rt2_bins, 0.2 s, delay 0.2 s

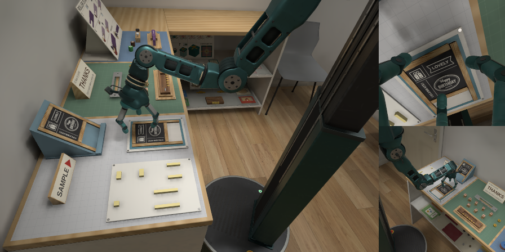R 493 162 903, -4 -9 -99, -44 -89 10, 90, tips 0 -60 152, 43 25 152, -43 25 152. Base. Camera 152 683 1456, 21 -70 -68, -94 -35 7

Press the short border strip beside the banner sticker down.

0 128 127 150 128 128 128 16 128 119 129 136 133 128 121 132 128 128 128 128
